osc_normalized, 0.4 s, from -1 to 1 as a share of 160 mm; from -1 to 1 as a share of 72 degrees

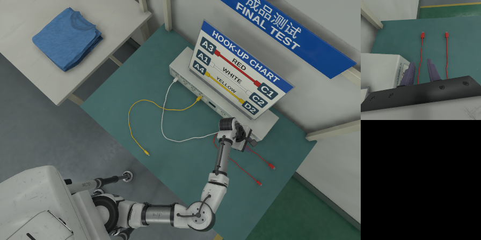R 897 -76 113, 36 -56 -75, -83 -56 1, 31. Base. Camera 561 1 1141, 11 19 -98, 87 -50 0

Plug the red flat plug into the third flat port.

[0.241, -0.588, -0.076, -0.005, -0.007, -0.179, 0.44, 0.000, 0.000, 0.000]
